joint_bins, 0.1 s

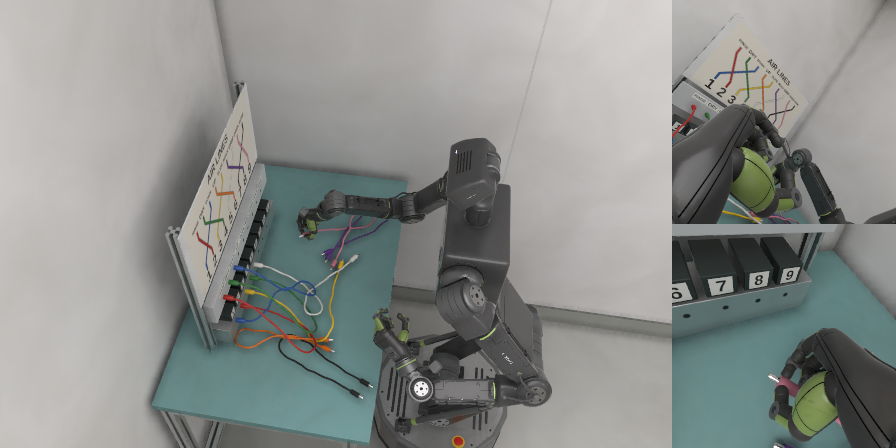R joints 28 16 -25 101 4 -95 78, 545 -176 63, 15 33 -93, 67 -72 -15, 2, tips 18 33 107, 19 57 108, 7 45 63, -10 42 56, -22 41 51. L joints -48 14 28 134 143 -62 -30, 210 181 249, 8 -99 9, -87 -11 -49, 17, tips 17 -25 106, 17 -69 108, 6 -44 75, -10 -40 66, -21 -39 59. Torso joints 455. Base. Camera 171 1127 1746, 13 -63 -77, -98 -18 -2

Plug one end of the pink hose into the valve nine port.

128 122 123 120 112 127 141 0 128 130 127 128 126 126 128 128 128 128 128 128 128 128 128 128 128 128 128 128 128 128 45 128 128 128 128 128 128 128 128 128 128 128 128 128 128 128 128 128 128 128
